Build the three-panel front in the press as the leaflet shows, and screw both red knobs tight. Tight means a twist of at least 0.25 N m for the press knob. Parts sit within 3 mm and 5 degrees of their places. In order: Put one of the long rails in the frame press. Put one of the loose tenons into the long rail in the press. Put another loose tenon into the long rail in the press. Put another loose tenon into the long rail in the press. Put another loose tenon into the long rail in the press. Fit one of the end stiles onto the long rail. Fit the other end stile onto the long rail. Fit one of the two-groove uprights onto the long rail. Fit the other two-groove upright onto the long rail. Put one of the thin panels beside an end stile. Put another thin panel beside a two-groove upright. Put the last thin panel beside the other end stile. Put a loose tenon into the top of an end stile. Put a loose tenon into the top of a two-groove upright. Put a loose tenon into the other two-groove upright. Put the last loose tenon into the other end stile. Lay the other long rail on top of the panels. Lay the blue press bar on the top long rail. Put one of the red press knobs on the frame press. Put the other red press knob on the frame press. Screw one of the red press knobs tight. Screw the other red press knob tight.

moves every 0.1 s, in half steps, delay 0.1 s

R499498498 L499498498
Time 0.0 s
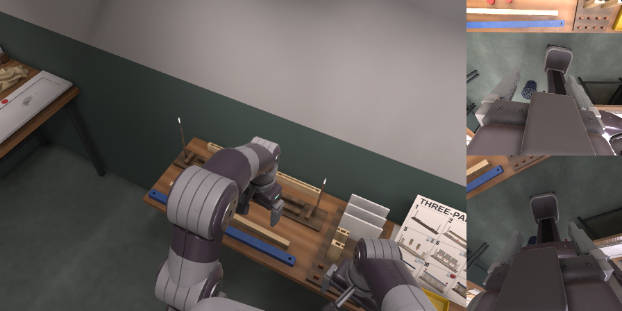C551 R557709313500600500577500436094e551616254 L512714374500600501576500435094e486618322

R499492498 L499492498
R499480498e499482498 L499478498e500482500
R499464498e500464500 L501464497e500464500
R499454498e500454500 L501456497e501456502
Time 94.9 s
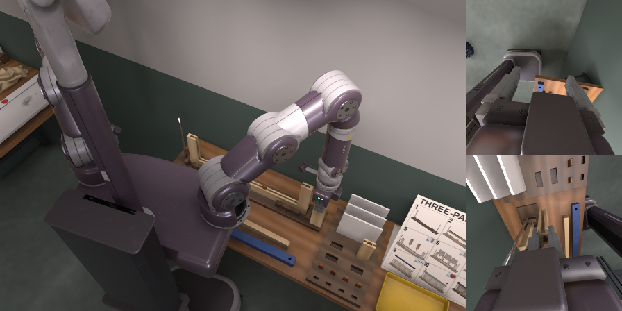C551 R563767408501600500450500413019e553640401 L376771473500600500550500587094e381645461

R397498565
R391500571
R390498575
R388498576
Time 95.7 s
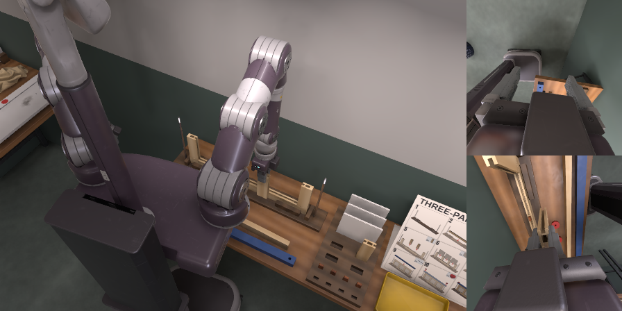C551 R518767437502600499450500413019e519639434 L376771473500600500550500587094e381645461

R393496575
R400496577
R411498580501498501500
R432504580
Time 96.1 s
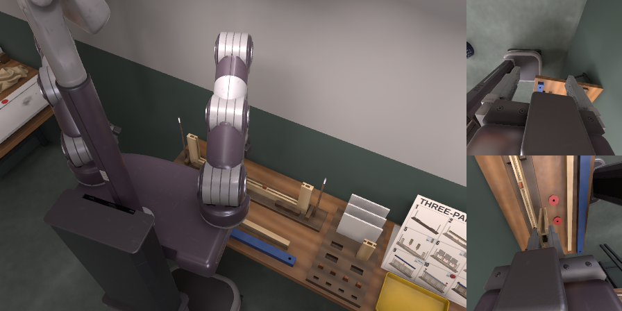C551 R497768452500600500450500413019e498640442 L376771473500600500550500587094e381645461

R461516573
R483524559
R496522547
R501514531
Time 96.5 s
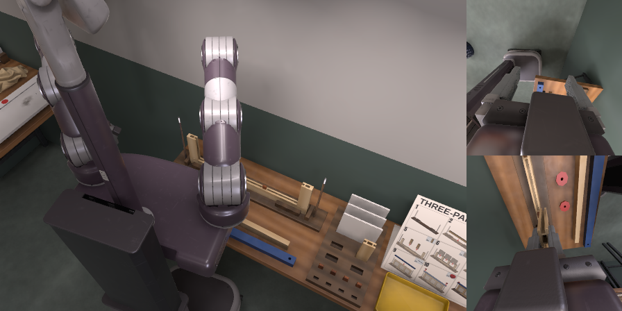C551 R489771466501600499451500413019e489646446 L376771473500600500550500587094e381645461

hold
R501500501
hold
hold
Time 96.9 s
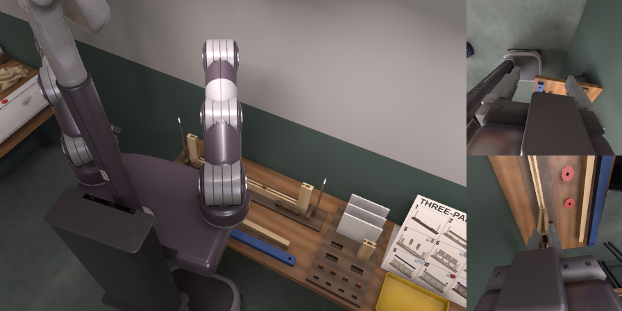C551 R489773470501600500451500413019e489648447 L376771473500600500550500587094e381645461

hold
R503498497
R504498496
hold
hold
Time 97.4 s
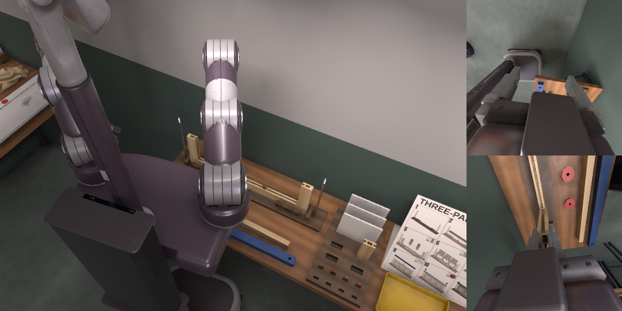C551 R489773469500600500451500413019e490648447 L376771473500600500550500587094e381645461

hold
R501500499
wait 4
R501498499
R506500500
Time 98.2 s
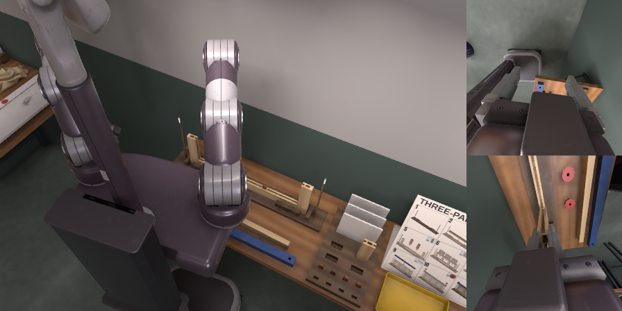C551 R490773470501600500451500413019e490649447 L376771473500600500550500587094e381645461

R507504502501500501500
R506508500
R501510499
R500510497
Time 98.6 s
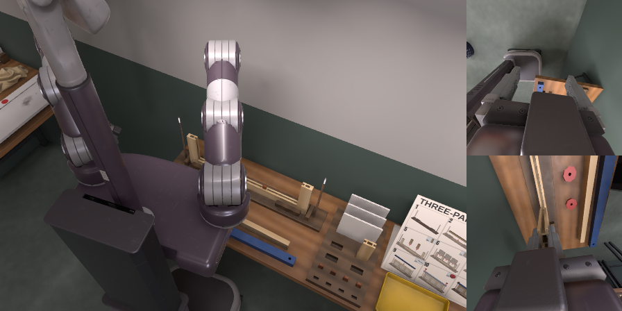C551 R490774470500600500451500413019e491650448 L376771473500600500550500587094e381645461

R500510497
R501510499
R501510499
R502510496
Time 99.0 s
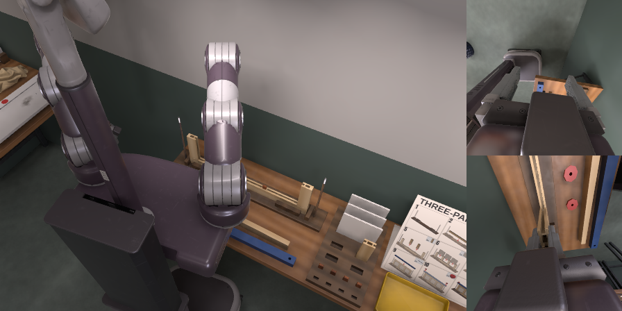C551 R490777470500600500451500413019e491652449 L376771473500600500550500587094e381645461

R502510496
R500508497
R500504497
hold
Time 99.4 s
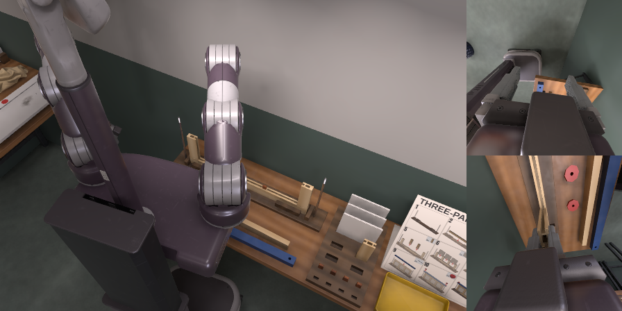C551 R490779470500600500451500413019e491654450 L376771473500600500550500587094e381645461

hold
R501502499499500501514
hold
hold
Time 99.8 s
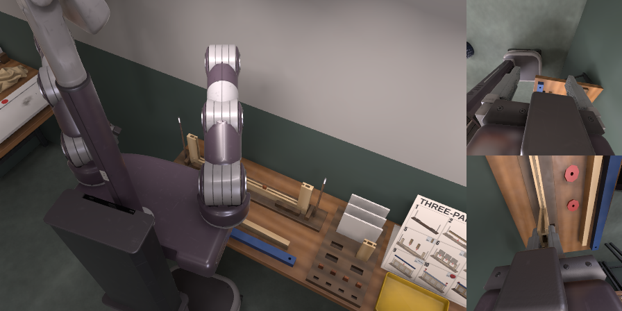C551 R490779470500600500451500413022e491654450 L376771473500600500550500587094e381645461

R502498496
R502486496
R500466497
R502454490
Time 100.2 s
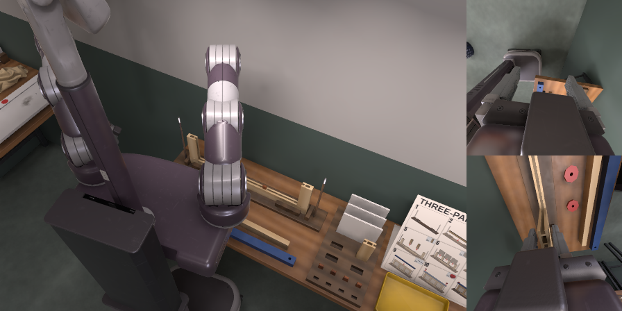C551 R490779470500600500451500413033e491654449 L376771473500600500550500587094e381645461

R508454476
R520462453
R531478424500500500500
R550490409500500500505
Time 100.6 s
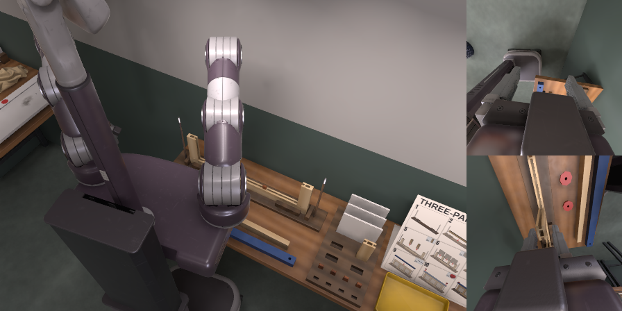C551 R492770466500600500451500413033e492645445 L376771473500600500550500587094e381645461

R574496409
R593498412
R602502416
R606502421
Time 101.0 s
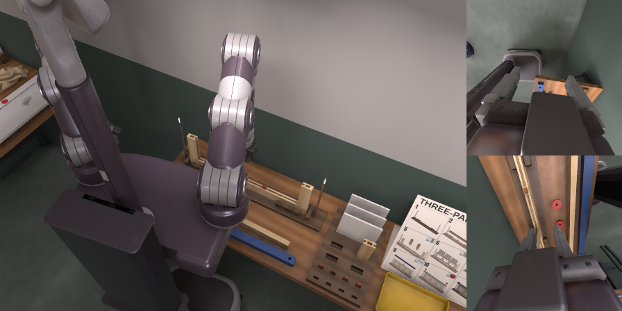C551 R506768447500600501451500413038e505640441 L376771473500600500550500587094e381645461

R609502424
R610502422
R612502421
R610500422
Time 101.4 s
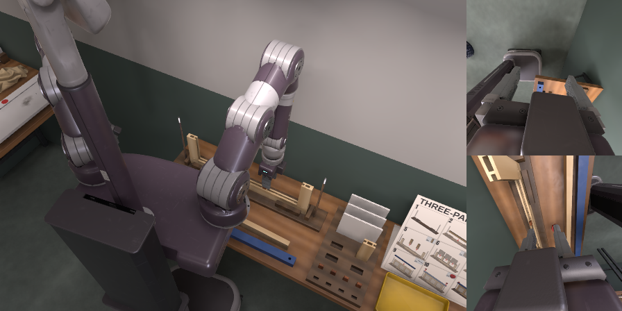C551 R528769431498600501451500413038e529641430 L376771473500600500550500587094e381645461

R610500422
R612502424497500497500
R613502428
R616502431
